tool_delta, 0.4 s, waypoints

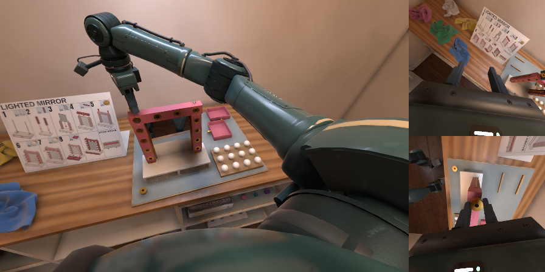R -228 289 434, 0 100 0, -57 0 82, 27. L -470 121 115, -45 71 54, 77 0 64, 54. Base. Head -35 44. Camera 613, 0 70 72, 100 0 0

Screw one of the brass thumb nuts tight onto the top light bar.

R500500500500500557515 L500500500 B500500500
